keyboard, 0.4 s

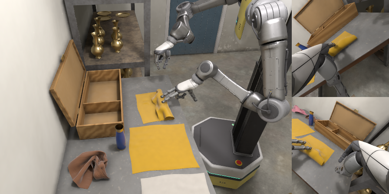R 89 609 1074, -2 98 -19, -94 -9 -33, 7, tips 16 34 134, 16 68 135, 7 47 80, -11 44 71. L 189 723 899, -3 100 0, 99 3 12, 104, tips 6 30 124, 29 -156 104, 6 -38 78, -20 -160 101. Base. Camera 742, 0 61 79, 100 0 0

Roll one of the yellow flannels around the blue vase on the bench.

R> x1 L> r6
